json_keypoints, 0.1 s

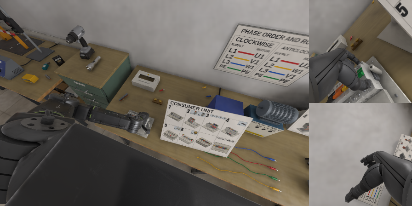R 448 -381 1531, 85 52 8, 53 -84 -15, 81, tips 13 -10 103, 18 89 104, 3 89 105, -11 90 102, -24 88 86. L 369 192 848, 2 3 -100, -100 1 -1, 28, tips 13 -10 104, 13 -65 105, 6 -37 52, -9 -36 47, -18 -35 43. Base. Head 22 58. Camera 116 25 1554, 49 20 -85, 38 -93 0
{"right": {"points": [346.4, -443.9, 1522.3, 421.8, -339.1, 1538.7, 474.9, -423.3, 1523.9], "thumb": [12.5, -10.3, 103.3], "index": [17.8, 89.0, 104.3], "middle": [3.3, 89.5, 105.3], "ring": [-10.5, 89.9, 102.2], "little": [-23.6, 87.9, 85.8]}, "left": {"points": [367.6, 187.8, 967.7, 345.2, 191.9, 847.4, 393.6, 191.2, 848.1], "thumb": [12.6, -10.3, 104.1], "index": [12.6, -65.2, 105.4], "middle": [5.6, -37.4, 52.3], "ring": [-8.9, -36.0, 47.1], "little": [-18.4, -35.1, 42.8]}, "base": [0.0, 0.0, 0.000], "head": [0.386, 1.011]}

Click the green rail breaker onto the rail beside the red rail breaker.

{"right": {"points": [346.2, -444.0, 1522.4, 421.6, -339.3, 1538.9, 474.7, -423.4, 1524.1]}, "left": {"points": [367.2, 187.8, 968.2, 341.7, 192.0, 847.8, 397.0, 191.2, 848.7], "thumb": [12.7, -4.6, 104.2], "index": [12.7, -71.8, 105.4], "middle": [5.6, -37.4, 54.3], "ring": [-8.9, -35.0, 48.1], "little": [-18.4, -34.1, 43.8]}, "head": [0.383, 1.011]}
